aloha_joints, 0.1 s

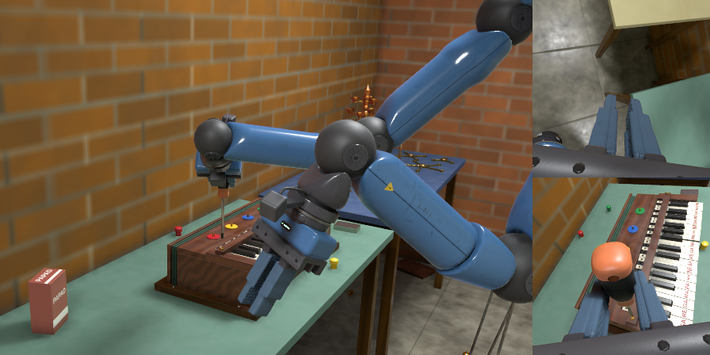R joints -9 41 57 -54 -105 -88, 642 -305 309, -7 -80 -59, -100 8 0, 31. L joints 10 15 114 0 -101 -150, 576 305 323, 46 8 -88, 58 -78 23, 15. Torso joints 785. Base. Camera 598 987 677, -4 -96 -27, -100 3 4
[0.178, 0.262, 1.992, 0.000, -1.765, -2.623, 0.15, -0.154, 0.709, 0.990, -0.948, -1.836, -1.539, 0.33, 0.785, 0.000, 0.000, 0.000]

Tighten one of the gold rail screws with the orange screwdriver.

[0.178, 0.261, 1.993, 0.000, -1.766, -2.623, 0.15, -0.147, 0.698, 1.041, -0.959, -1.856, -1.576, 0.00, 0.785, 0.000, 0.000, 0.000]
